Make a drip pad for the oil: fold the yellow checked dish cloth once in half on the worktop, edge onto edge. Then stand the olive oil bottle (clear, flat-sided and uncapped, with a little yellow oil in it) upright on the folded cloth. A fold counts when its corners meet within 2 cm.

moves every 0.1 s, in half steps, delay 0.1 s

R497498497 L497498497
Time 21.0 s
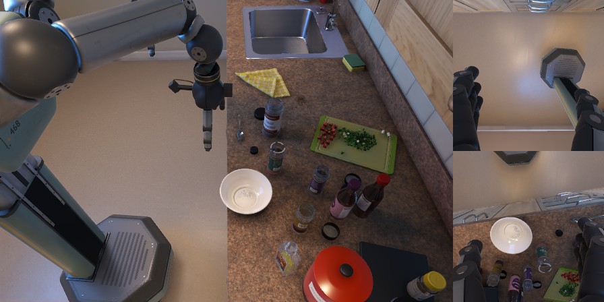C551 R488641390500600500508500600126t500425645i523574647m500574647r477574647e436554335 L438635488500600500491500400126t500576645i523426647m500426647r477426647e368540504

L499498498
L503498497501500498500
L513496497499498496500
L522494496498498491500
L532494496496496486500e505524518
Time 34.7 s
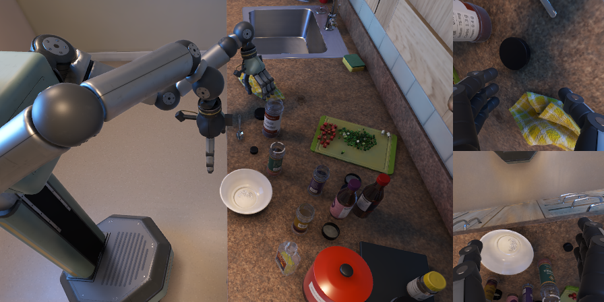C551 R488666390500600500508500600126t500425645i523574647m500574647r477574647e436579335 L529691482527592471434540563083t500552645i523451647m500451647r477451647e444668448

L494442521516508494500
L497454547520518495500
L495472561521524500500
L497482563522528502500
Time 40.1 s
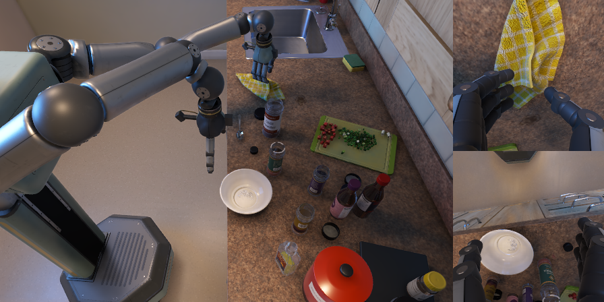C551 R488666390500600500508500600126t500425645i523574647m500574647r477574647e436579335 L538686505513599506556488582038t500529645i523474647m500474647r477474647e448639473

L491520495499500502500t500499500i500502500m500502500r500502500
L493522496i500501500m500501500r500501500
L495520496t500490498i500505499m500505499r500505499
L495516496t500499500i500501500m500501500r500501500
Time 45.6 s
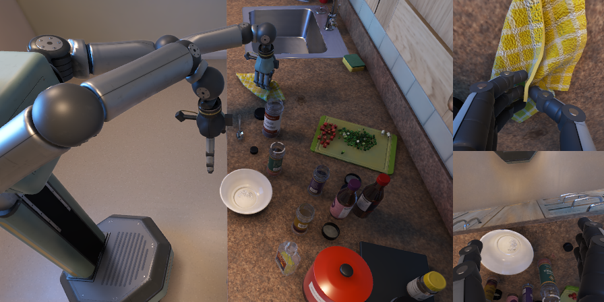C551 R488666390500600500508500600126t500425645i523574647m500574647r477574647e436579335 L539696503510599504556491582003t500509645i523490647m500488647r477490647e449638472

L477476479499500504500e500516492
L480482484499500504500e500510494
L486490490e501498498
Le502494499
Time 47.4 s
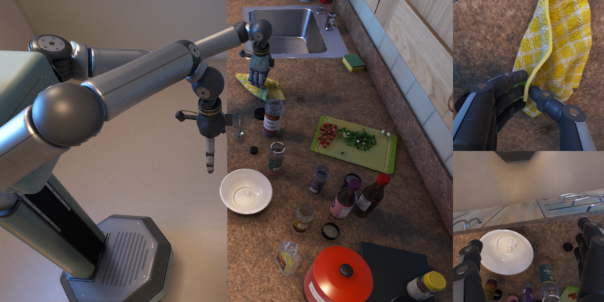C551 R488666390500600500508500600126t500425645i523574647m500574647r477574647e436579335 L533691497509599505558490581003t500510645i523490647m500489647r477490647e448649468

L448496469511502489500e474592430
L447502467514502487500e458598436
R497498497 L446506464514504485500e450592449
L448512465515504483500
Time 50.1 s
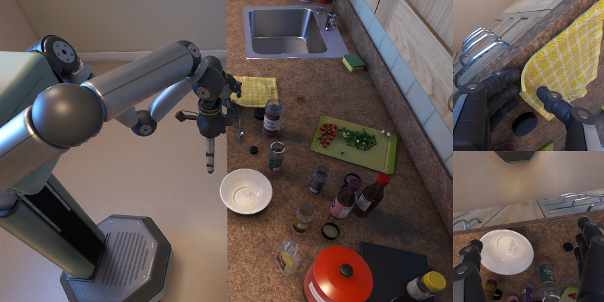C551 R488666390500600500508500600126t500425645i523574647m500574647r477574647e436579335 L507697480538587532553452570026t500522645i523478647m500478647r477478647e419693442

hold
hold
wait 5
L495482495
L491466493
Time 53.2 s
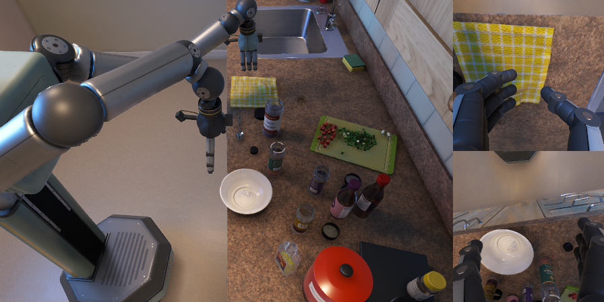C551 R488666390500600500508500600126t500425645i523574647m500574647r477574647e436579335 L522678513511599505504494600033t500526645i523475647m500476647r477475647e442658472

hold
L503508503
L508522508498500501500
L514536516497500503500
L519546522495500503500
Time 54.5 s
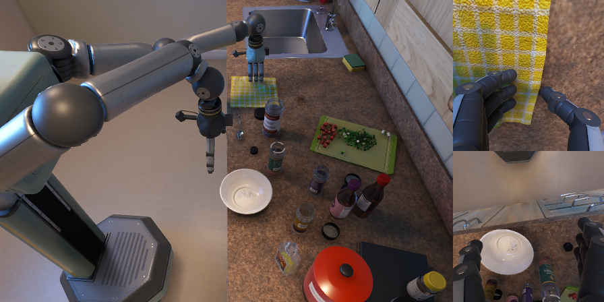C551 R488666390500600500508500600126t500425645i523574647m500574647r477574647e436579335 L530699522507600499503500600033t500526645i523475647m500476647r477475647e446643477

L495506496
L493502496
hold
hold
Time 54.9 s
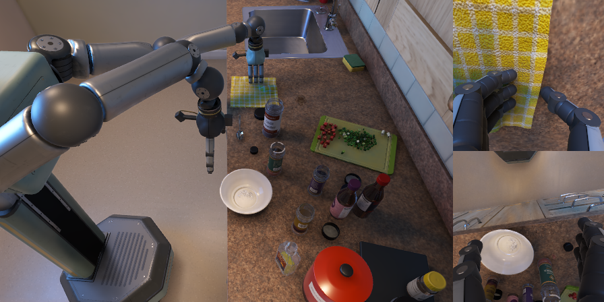C551 R488666389500600500508500600126t500425645i523574647m500574647r477574647e436579335 L530701522508600500503500600032t500526645i523476646m500476647r477475647e446642477

Lt500498500i500501501m500502500r500502500
L495504496t500495500i500504501m500505500r500505500
Li500504500m500505500r500505500
Lt500495500i500505500m500505500r500505500
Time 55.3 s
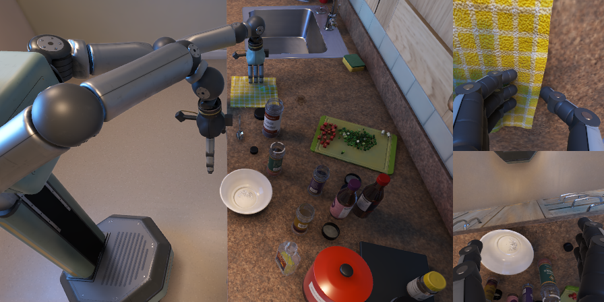C551 R488666389500600500508500600126t500425645i523574647m500574647r477574647e436579335 L530701521508600499503500600029t500525645i523476646m500478647r477477647e446641477

Lt500495500i500505500m500506500r500505500
Lt500495500r500505500
Lt500495500i500504500m500506500r500505500
Lt500495500i500504501m500506500r500505500
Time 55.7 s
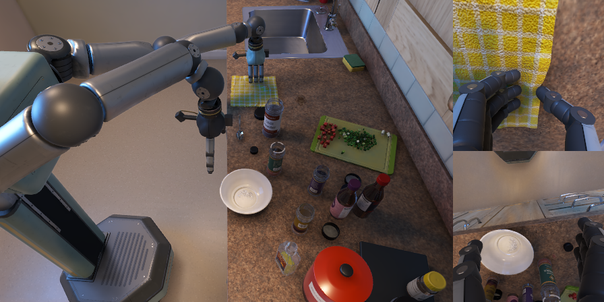C551 R488666389500600500508500600126t500425645i523574647m500574647r477574647e436579335 L530701521508600499503500600018t500519645i523481646m500483647r477483647e446641477

Lt500495500m500506500r500505500
Lt500495500i500504501r500505500
Li500505500
Li500505500
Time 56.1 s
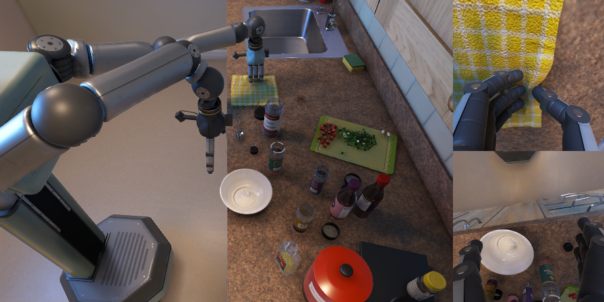C551 R488666389500600500508500600126t500425645i523574647m500574647r477574647e436579335 L530701521508600499503500600007t500514645i523484647m500489647r477489647e446641477

Li500505500
Lt500493497i500502499m500505498r500504498
Lt500488494i500504498m500508497r500507497
Lt500489495r500506498
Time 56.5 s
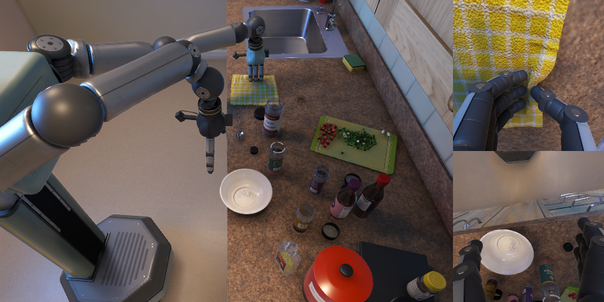C551 R488666389500600500508500600126t500425645i523574647m500574647r477574647e436579335 L530701522508600499503500600003t500511645i523490646m500490647r477491646e446641477

L493500496t500493497i500501500m500506498r500502499
L493490490502500501500t500494498i500499501m500505499r500500501
L494478484501500502500t500495498r500499501
L493462471505500505500i500498501r500499501
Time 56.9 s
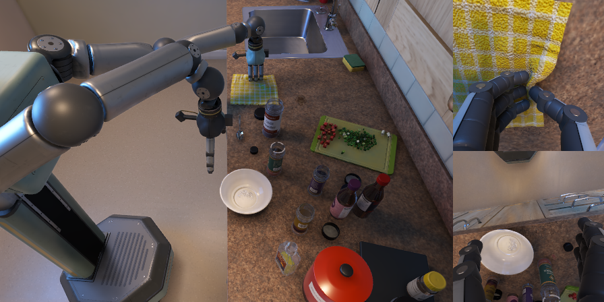C551 R488666390500600500508500600126t500425645i523574647m500574647r477574647e436579335 L530701522508600500503500600002t500510644i523491645m500490646r477496644e446643477

L493448459509500507500t500496499m500505499
L492450446514500508500t500497499m500504499r500499500
L494460438519498507500t500498499r500498500
L495474445519498505500t500498499i500499500
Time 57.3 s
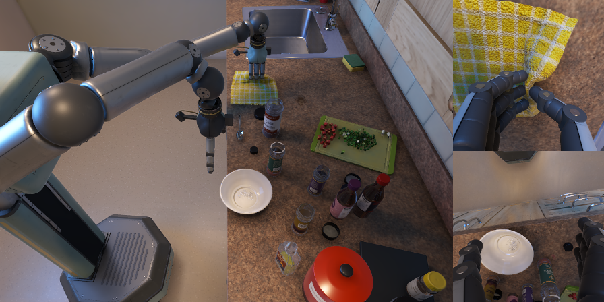C551 R488666389500600500508500600126t500425645i523574647m500574647r477574647e436579335 L529692514503600506503494600003t500510645i523490646m500490647r477495645e446649472

L495484459516500502500t500499500m500503499r500499501
L494490478i500499501r500499501
L494496490
hold
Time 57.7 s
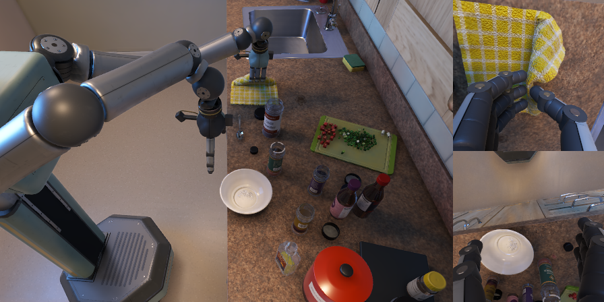C551 R488666389500600500508500600126t500425645i523574647m500574647r477574647e436579335 L529688505501599517503483598003t500511645i523489646m500490647r477493646e445655468

hold
hold
hold
L496500484508500500500
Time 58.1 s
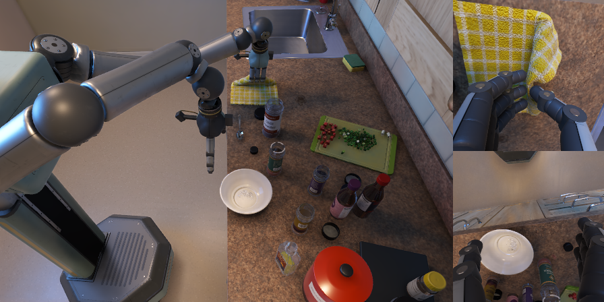C551 R488666390500600500508500600126t500425645i523574647m500574647r477574647e436579335 L529688505500599517503483599003t500511645i523488647m500490647r477493646e445655468

L496504468516500500500t500499500
L495512451523502498500
L495516443528502497500
L494528440530500498500
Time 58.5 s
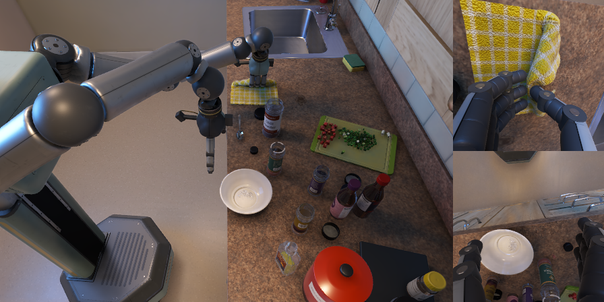C551 R488666390500600500508500600126t500425645i523574647m500574647r477574647e436579335 L529690498501595530504470595003t500511645i523488647m500490647r477493646e443660467

L494532446529500500500
L494530461523500500500
L497520474515500498500
L496510486509500498500
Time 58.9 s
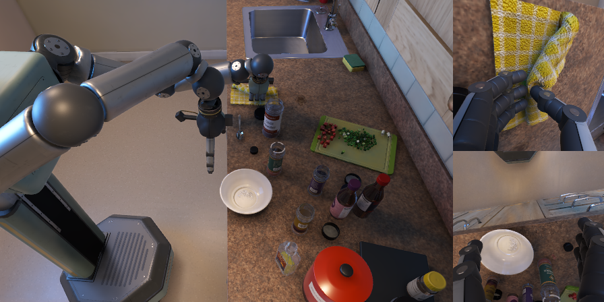C551 R488666389500600500508500600126t500425645i523574647m500574647r477574647e436579335 L529697488501588548503452588003t500511646i523488647m500491647r477493646e440666465

hold
hold
hold
hold
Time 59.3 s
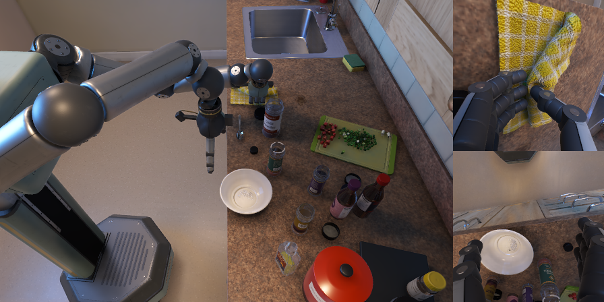C551 R488666390500600500508500600126t500425645i523574647m500574647r477574647e436579335 L528698487502587550503450587003t500511646i523488647m500491647r477493646e439667465

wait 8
Lt500501499i500498500m500499500r500497500
Lt500506499i500495500m500494500r500492500
Lt500509500i500493500m500491500r500489501
Lt500508500r500491500
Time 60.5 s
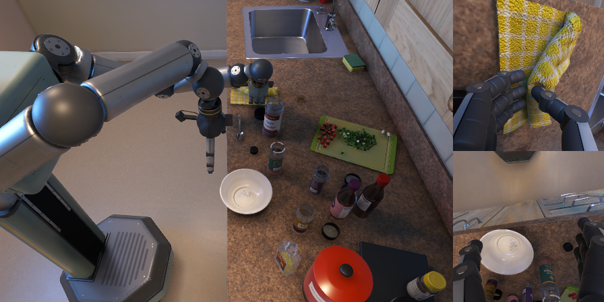C551 R488666390500600500508500600126t500425645i523574647m500574647r477574647e436579335 L528698487502587550503450587009t500514645i523485647m500488647r477488646e439667465

Lm500495500
hold
hold
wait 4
L497482489t500503500i500497500m500497500r500497500
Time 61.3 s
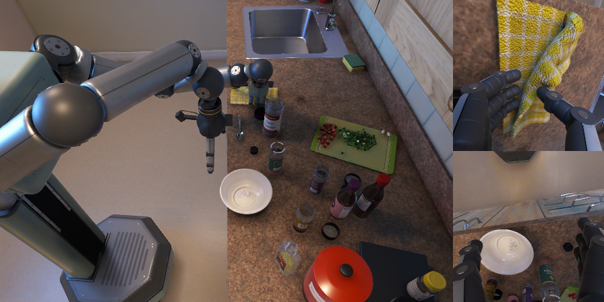C551 R488666390500600500508500600126t500425645i523574647m500574647r477574647e436579335 L528698487502587550503450587022t500521645i523481647m500481647r477481646e439667465

L497464482498500499500t500507500i500493500m500493500r500493500
L494448490488498497500t500510500i500490500m500490500r500490500
L493442504479496492500t500511500i500489500m500489500r500489500
L490450522472494488500t500512500i500489500m500489500r500488500
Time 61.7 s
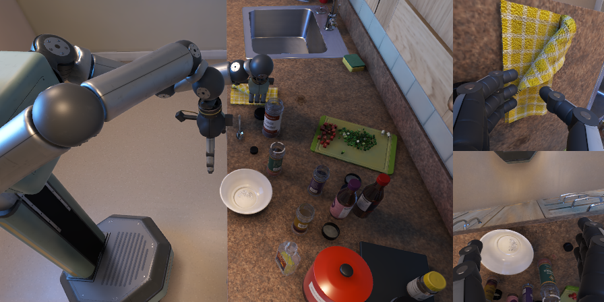C551 R488666389500600500508500600126t500425645i523574647m500574647r477574647e436579335 L528691485502588547502453588033t500526645i523475647m500475647r477475646e440666465

L488464534468492489500t500512500i500489500m500489500r500488500
L491472541466492488500t500512500i500488500m500488500r500488500
L492470543466494486500t500512500i500489500m500489500r500489500
L490472543466494486500
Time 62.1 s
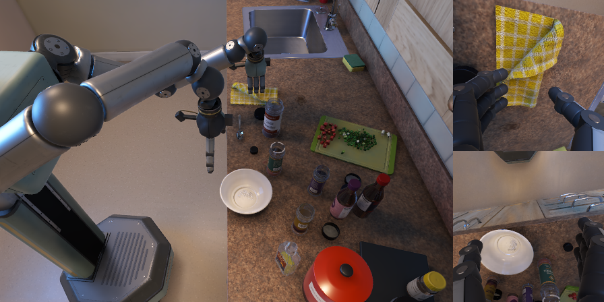C551 R488666390500600500508500600126t500425645i523574647m500574647r477574647e436579335 L527683492509596525494475597059t500539645i523462647m500462647r477461647e440666465

L489474540468492487500e507482510
L490476535472494490500e510478507
L492478529477494492500e511478505
L494490513487498494500i500499500
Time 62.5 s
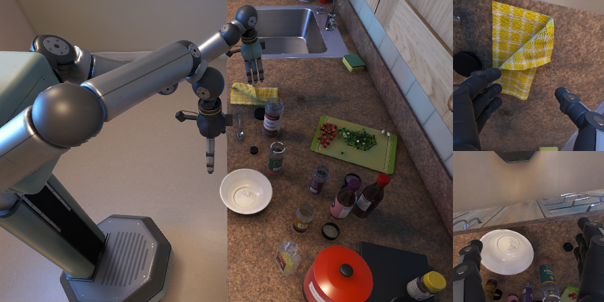C551 R488666390500600500508500600126t500425645i523574647m500574647r477574647e436579335 L525678501518598502488500599074t500547645i523455647m500455647r477454646e442663466

hold
hold
hold
L495504505495504503500t500499500i500501500m500501500r500502500
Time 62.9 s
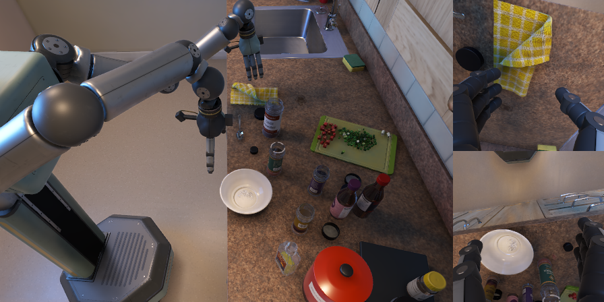C551 R488666390500600500508500600126t500425645i523574647m500574647r477574647e436579335 L525677503520598496488506599075t500547645i523454647m500455647r477454646e442662466

L491510510490510506500t500495500i500505500m500505500r500505500
L490516514486512504500t500492500i500508500m500508500r500509500
L490518514484512504500t500489500i500511500m500510500r500511500
L492516514486514504500t500489500i500511500m500511500r500512500
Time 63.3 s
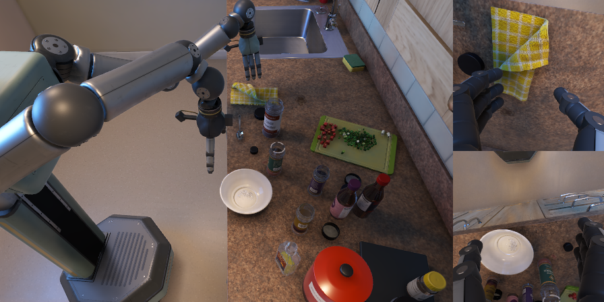C551 R488666390500600500508500600126t500425645i523574647m500574647r477574647e436579335 L524680505517598489493512599067t500544645i523458647m500459647r477459646e443660467

L490516514486514504500t500489500i500512500m500512500r500512500
L490518514484514504500t500498499i500501499m500502499r500501500
L490518514484514504500t500490498i500505499m500505499r500505499
L490516514486514504500t500497500i500503500m500503500r500502500
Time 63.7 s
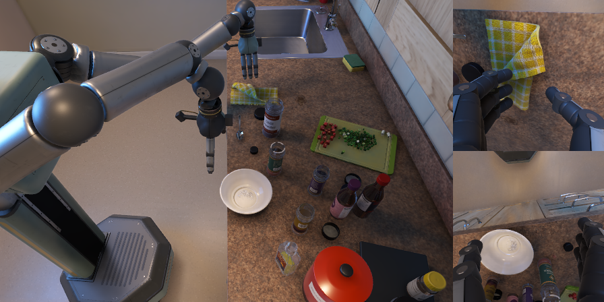C551 R488666389500600500508500600126t500425645i523574647m500574647r477574647e436579335 L522684508512596476503524597045t500533645i523470647m500470647r477471647e445654470

L490516514486514504500t500495500i500504500m500504500r500504500
L492516514486512504500t500494499i500503500m500504500r500503500
L490512512489510503500t500499500i500501500m500501500r500501500
L491506504t500496500i500502500m500502500r500502500
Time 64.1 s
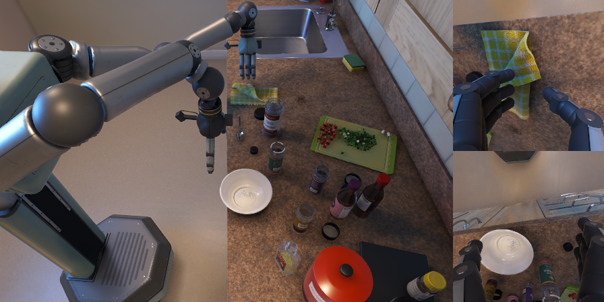C551 R488666390500600500508500600126t500425645i523574647m500574647r477574647e436579335 L521689511505593464512535593036t500528645i523473646m500474647r477474646e445644477

L492500498498502499500t500501501i500501500m500499500r500500501
hold
Lm500499500r500499500
hold
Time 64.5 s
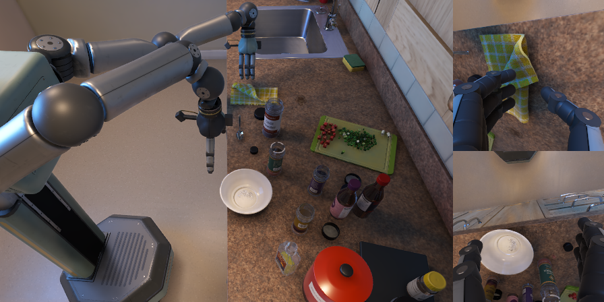C551 R488666390500600500508500600126t500425645i523574647m500574647r477574647e436579335 L520690512504592461514538591034t500526645i523474646m500474647r477474647e445639480

hold
L491496493
L490496493
hold
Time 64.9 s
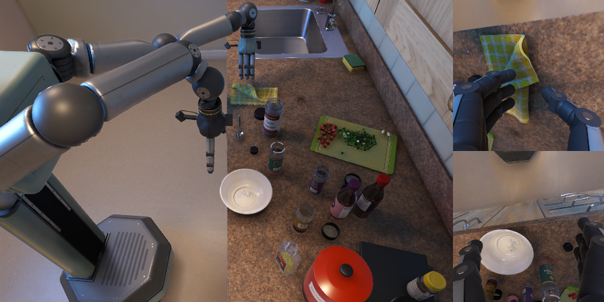C551 R488666390500600500508500600126t500425645i523574647m500574647r477574647e436579335 L520690512504592461514538591035t500527645i523474646m500474647r477474647e445640480

hold
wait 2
L495496496502500501500
Le496484515
Le492478521
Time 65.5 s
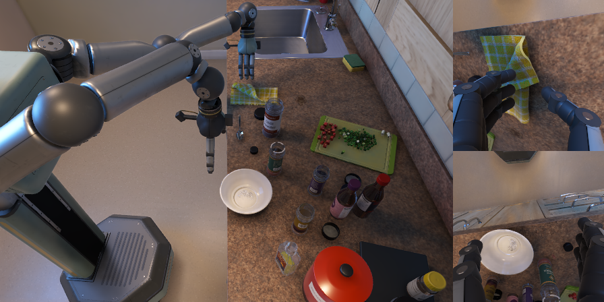C551 R488666390500600500508500600126t500425645i523574647m500574647r477574647e436579335 L520690512503592462514538592036t500527645i523474646m500474647r477474647e445641479

Le494474521
L492496498e491468525
Le490462528
L493500494e492466523
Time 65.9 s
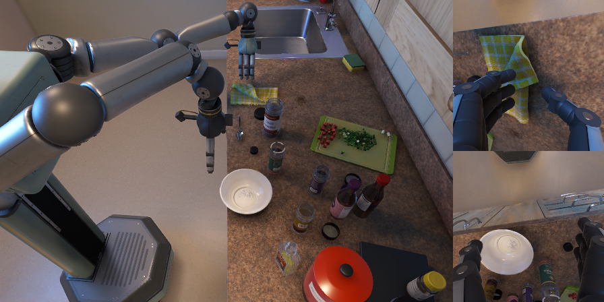C551 R488666390500600500508500600126t500425645i523574647m500574647r477574647e436579335 L520690512503592462514537592036t500527645i523474646m500474647r477474647e443637483

L490512491496500499500e493494509
L484522489492500498500
L484530489491500495500
L485528487493502496500
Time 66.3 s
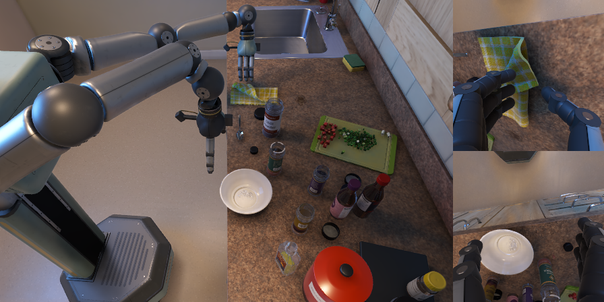C551 R488666389500600500508500600126t500425645i523574647m500574647r477574647e436579335 L519693511504591459514540591036t500527645i523474646m500474647r477474647e442635486

L484522481494502498500
L484512475
L485502471
L487492473e498504499
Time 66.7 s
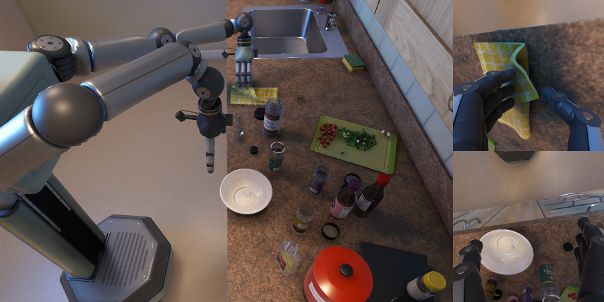C551 R488666390500600500508500600126t500425645i523574647m500574647r477574647e436579335 L517698508505589455516544589036t500527645i523474646m500474647r477474647e440639487

L489482478504500501500e502494501
L491478481508498502500e505492497
L491478481508498502500e505490497
L491480481506500502500e502486501
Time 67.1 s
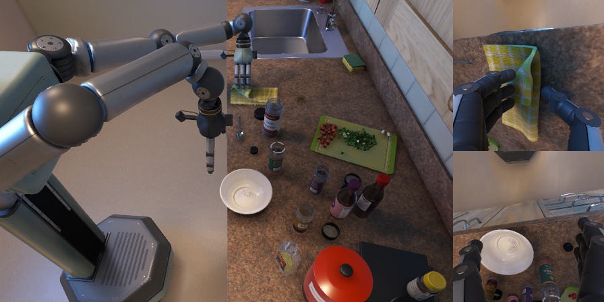C551 R488666390500600500508500600126t500425645i523574647m500574647r477574647e436579335 L516696504505591458515541590036t500527645i523474646m500474647r477474647e441639486

L490486483506500502500e501486502
L492488485e501488502
L492492492502500501500
hold
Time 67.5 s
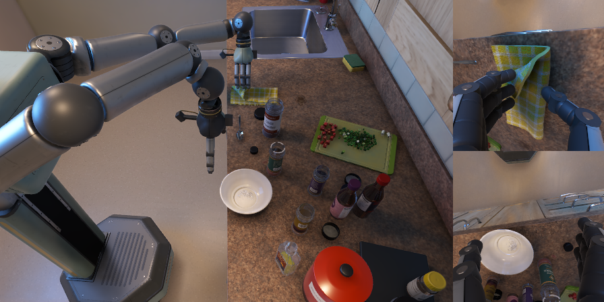C551 R488666390500600500508500600126t500425645i523574647m500574647r477574647e436579335 L516693501504592461514538592036t500527645i523474646m500474647r477474647e441636487

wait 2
L495496495
hold
L496496493
hold
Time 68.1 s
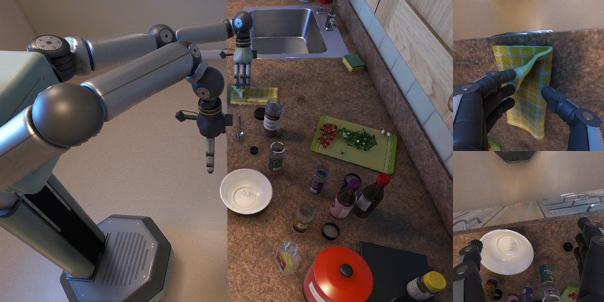C551 R488666390500600500508500600126t500425645i523574647m500574647r477574647e436579335 L516693501503592462514538592036t500527645i523474646m500474647r477474647e441636487

L495496495
hold
hold
L493484494t500503500i500497500m500498500r500498500
L493470494t500506500i500494500m500494500r500494500
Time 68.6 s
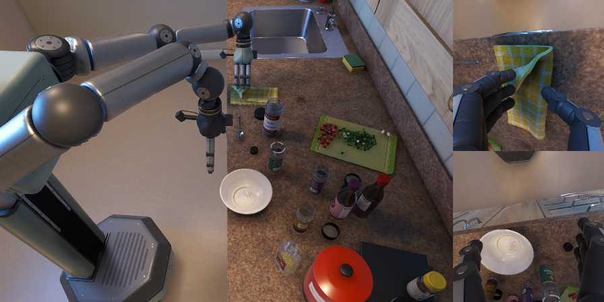C551 R488666390500600500508500600126t500425645i523574647m500574647r477574647e436579335 L516693500503592462514538592036t500527645i523474646m500474647r477474647e441635487

L496456499t500510500i500491500m500491500r500491500
L499446504t500511500i500489500m500489500r500490500
L503440511t500510500i500491500m500491500r500491500
L505442518
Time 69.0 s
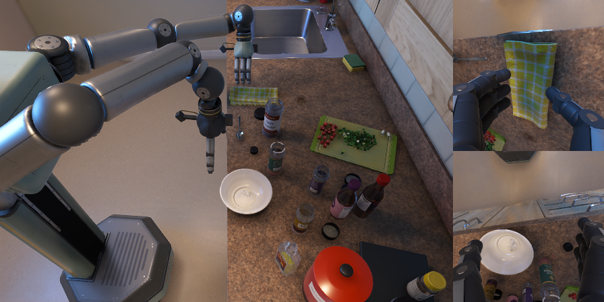C551 R488666390500600500508500600126t500425645i523574647m500574647r477574647e436579335 L516685501504592461514538592052t500535645i523466646m500466647r477466647e441630488

L504454516
L500470508
L498484501
hold
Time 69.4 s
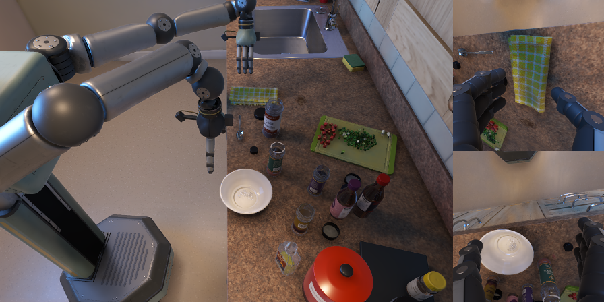C551 R488666390500600500508500600126t500425645i523574647m500574647r477574647e436579335 L518676504503592461514538592063t500541645i523461646m500460647r477460647e442626488

hold
hold
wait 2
L492500498
hold
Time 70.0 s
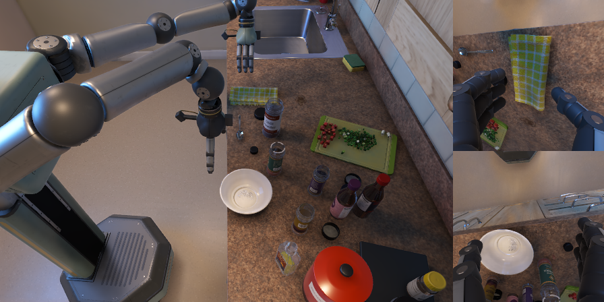C551 R488666390500600500508500600126t500425645i523574647m500574647r477574647e436579335 L518675505504592462514538592063t500541645i523460646m500460647r477460647e442626488

hold
hold
L501502504509496498500
L506510514518494495500
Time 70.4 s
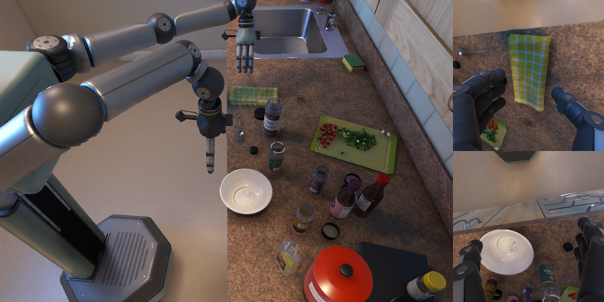C551 R488666390500600500508500600126t500425645i523574647m500574647r477574647e436579335 L518676505504592462514537592063t500541645i523460646m500460647r477460647e442626488

L513516522527490493500
L513520527529490493500
L510522525531490494500
L504524524532492496500
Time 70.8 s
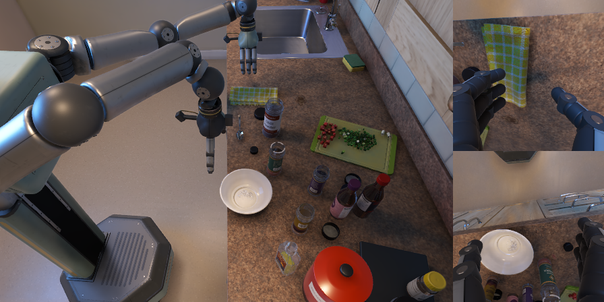C551 R488666390500600500508500600126t500425645i523574647m500574647r477574647e436579335 L522680511509597478509521597063t500541645i523460646m500460647r477460647e444631485

L491526518533494501500
L478528513532496505500
L468532510533498509500
L464532509530498511500
